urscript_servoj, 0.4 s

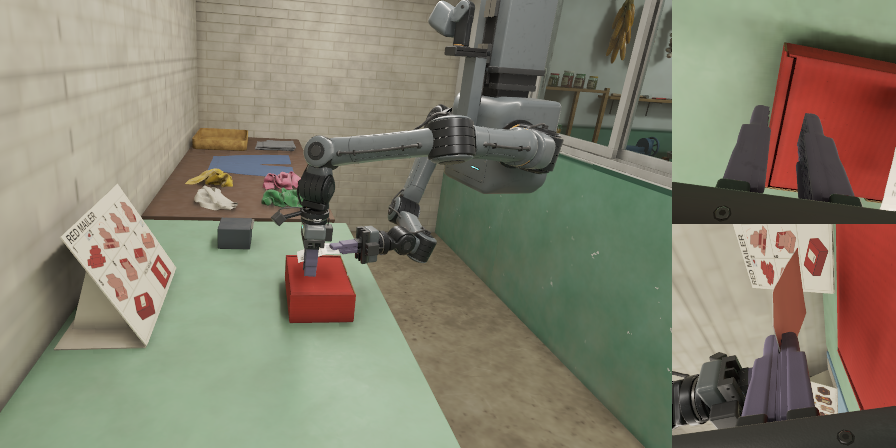R joints 22 -2 -79 87 71 -22 -85, 517 105 150, 99 11 -3, -3 0 -100, 0. L joints 99 24 -113 66 -74 15 -56, 617 224 150, 3 -1 -100, -15 -99 1, 24. Torso joints 733. Base. Camera 896 1274 643, -29 -90 -32, -96 28 7
servoj([0.3826, -0.0317, -1.3722, 1.5097, 1.2420, -0.3923, -1.4904]) # right
rq_move(254) # right
servoj([1.7297, 0.4209, -1.9781, 1.1487, -1.2857, 0.2599, -0.9761]) # left
rq_move(189) # left
set_torso([0.733])
set_base([0.000, 0.000, 0.0000])

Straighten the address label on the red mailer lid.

servoj([0.3686, -0.0576, -1.3833, 1.4222, 1.2235, -0.3553, -1.4274]) # right
rq_move(255) # right
servoj([1.7452, 0.3674, -2.0332, 1.0980, -1.2818, 0.3265, -0.9763]) # left
set_torso([0.732])
set_base([0.000, 0.000, -0.0001])
